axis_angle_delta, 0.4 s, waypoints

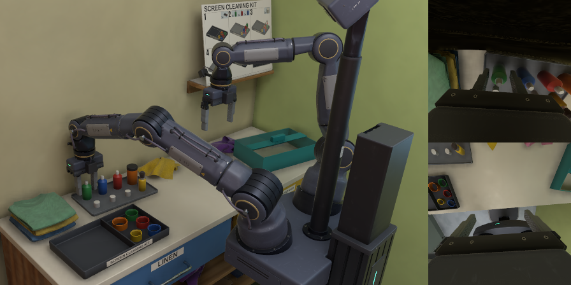R 377 28 292, 0 0 -100, 0 -100 0, 110. L 651 355 41, 0 0 -100, 1 -100 0, 46. Base. Camera -549 1070 854, 61 -68 -41, -72 -69 7

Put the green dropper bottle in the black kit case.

right position: 0.0 0.0 0.0; rotation: 0.62 -0.78 0.01 0.1
left position: 0.0 0.0 0.0; rotation: 0.18 -0.11 -0.98 0.5; gripper: 3.4
base: 0.1 0.1 0.0
